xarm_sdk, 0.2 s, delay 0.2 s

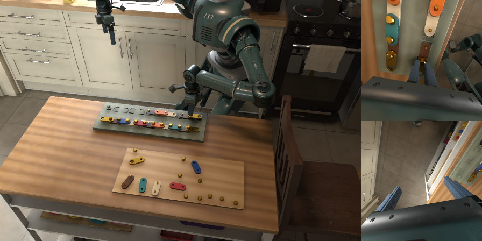R 525 -185 268, 0 0 -100, 0 100 0, 110. L 318 270 64, 0 0 -100, -60 -80 -1, 14. Base. Camera 838 1181 1043, -32 -63 -71, -89 46 0
right.set_servo_cartesian([525.4, -184.5, 268.4, -180.0, 0.0, -180.0])
right.set_gripper_position(850)
left.set_servo_cartesian([318.1, 270.2, 63.9, -179.7, -0.1, -36.6])
left.set_gripper_position(106)
base.move(0.0, 0.0, 0.0)

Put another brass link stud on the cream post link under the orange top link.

right.set_servo_cartesian([525.0, -184.8, 268.9, -180.0, 0.0, -180.0])
left.set_servo_cartesian([345.3, 334.1, 78.8, -179.6, -0.2, -36.5])
left.set_gripper_position(185)
base.move(-0.4, 0.0, 0.0)
